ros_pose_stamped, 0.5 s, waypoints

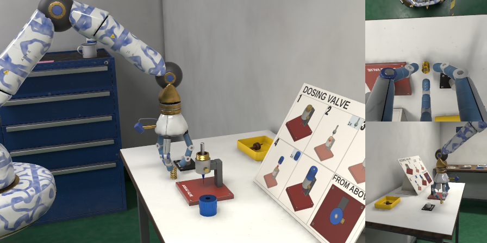R 551 -50 868, 0 0 -100, 61 79 0, 35, tips 0 -26 146, 22 13 147, -22 13 146. Camera 144 -1215 1351, 34 90 -28, 93 -36 -4
pose: {position: {x: 0.5509, y: -0.0495, z: 0.8676}, orientation: {x: -0.323, y: -0.946, z: 0.001, w: 0.001}}
gripper: {position: 0.0355}
thumb: {thumb_x: 0.0000, thumb_y: -0.0265, thumb_z: 0.1465}
index: {index_x: 0.0219, index_y: 0.0125, index_z: 0.1468}
middle: {middle_x: -0.0220, middle_y: 0.0129, middle_z: 0.1462}

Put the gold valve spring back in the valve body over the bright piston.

pose: {position: {x: 0.5515, y: -0.0497, z: 0.8489}, orientation: {x: -0.323, y: -0.946, z: 0.000, w: 0.001}}
gripper: {position: 0.0168}
thumb: {thumb_x: 0.0000, thumb_y: -0.0158, thumb_z: 0.1468}
index: {index_x: 0.0126, index_y: 0.0071, index_z: 0.1469}
middle: {middle_x: -0.0152, middle_y: 0.0088, middle_z: 0.1468}
